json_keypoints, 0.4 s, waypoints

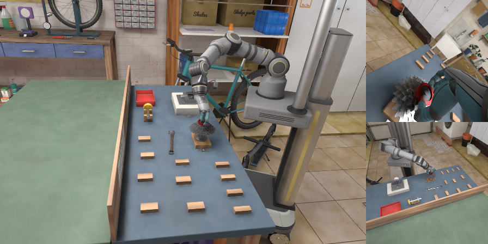R 326 451 894, 0 -1 -100, -42 91 0, 23, tips 13 15 91, 14 64 91, 5 38 53. Base. Camera 181 1316 1377, 22 -85 -48, -96 -28 6
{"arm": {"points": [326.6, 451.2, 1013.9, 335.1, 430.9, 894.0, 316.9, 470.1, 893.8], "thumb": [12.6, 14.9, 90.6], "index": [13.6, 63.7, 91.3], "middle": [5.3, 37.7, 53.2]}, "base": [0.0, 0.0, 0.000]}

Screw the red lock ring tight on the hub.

{"arm": {"points": [325.2, 449.2, 1027.8, 341.2, 428.3, 907.8, 308.3, 469.3, 907.8], "thumb": [12.0, 6.4, 94.7], "index": [12.7, 72.8, 94.8], "middle": [5.3, 36.7, 57.7]}}
